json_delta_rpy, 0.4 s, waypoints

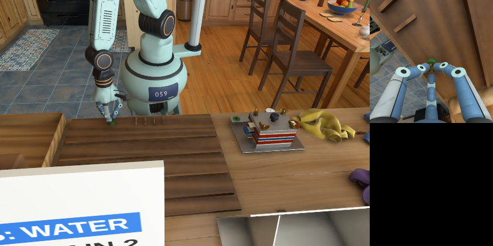R 195 -270 45, 0 0 -100, 26 -97 -1, 10, tips 0 -13 147, 11 7 147, -12 7 146. Base. Camera 1040 -329 681, -70 32 -63, 38 92 5

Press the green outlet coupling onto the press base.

{"arm": {"position": {"x": 0.0, "y": -0.1, "z": 0.0}, "grip": 0.00, "thumb": {"thumb_x": 0.0, "thumb_y": 5.4, "thumb_z": -1.5}, "index": {"index_x": -6.5, "index_y": -3.9, "index_z": -2.6}, "middle": {"middle_x": 5.2, "middle_y": -3.6, "middle_z": -1.5}}, "base": {"forward": -0.1, "left": 0.1, "turn_left": 0.0}}
